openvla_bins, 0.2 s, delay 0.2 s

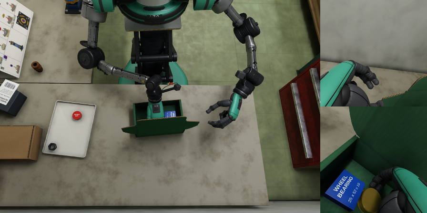R -5 63 1137, -2 35 94, 10 93 -35, 55, tips 15 11 124, 24 81 126, 6 81 125, -10 42 56, -22 41 51. L 202 41 933, -82 33 46, -16 -92 37, 31, tips 15 -24 124, 23 -70 125, 6 -70 125, -10 -40 66, -22 -39 59. Base. Camera 1111, 3 -34 -94

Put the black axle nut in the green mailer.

128 127 126 128 128 128 151 128 128 128 127 128 128 128 128 128 128 127 129 128 127 130 128 128 128 128 128 128 83 128 128 128 128 128 128 128 128 128 128 128 128 128 128 128 128 128 128
